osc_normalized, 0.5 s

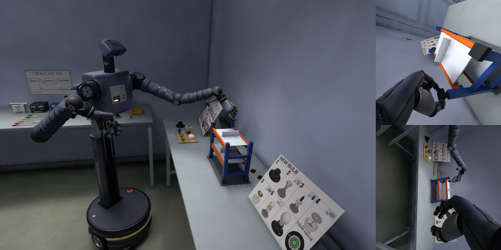R 469 -348 382, 58 1 -82, 3 100 3, 24, tips 15 28 124, 24 67 126, 6 66 126, -10 40 66, -21 39 60. L 778 415 303, 41 39 -82, -69 73 1, 10, tips 15 -30 124, 15 -66 125, 7 -44 63, -10 -43 56, -22 -42 51. Base. Camera 1306 -990 855, -50 78 -38, 84 55 3

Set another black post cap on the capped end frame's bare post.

[0.000, 0.000, 0.000, 0.000, 0.000, 0.000, 0.50, 0.000, 0.000, 0.000, 0.000, 0.000, 0.000, 0.000, 0.000, 0.000, 0.000, 0.000, 0.000, 0.000, 0.000, 0.000, -0.016, -0.002, -0.096, -0.013, -0.047, -0.011, 1.00, 0.000, 0.000, 0.000, 0.000, 0.000, 0.000, 0.000, 0.000, 0.000, 0.000, 0.000, 0.000, 0.000, 0.000, 0.000, 0.000, 0.000, 0.000]
